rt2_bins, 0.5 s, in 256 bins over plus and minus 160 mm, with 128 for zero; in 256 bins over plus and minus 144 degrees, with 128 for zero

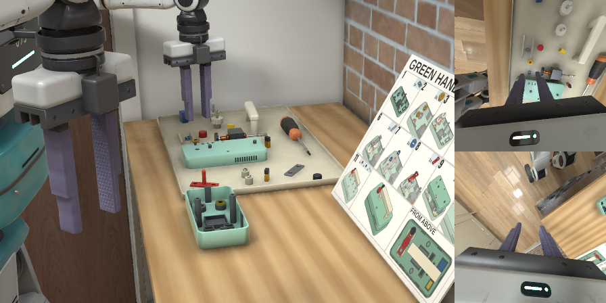R 322 -330 237, 0 0 -100, 52 85 0, 49. L 354 473 88, 0 -1 -100, 85 52 -1, 30. Base. Camera 529 -1031 574, -7 93 -36, 100 6 -3

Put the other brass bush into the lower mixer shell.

0 128 128 128 128 128 128 158 126 133 122 128 128 127 196 128 128 128
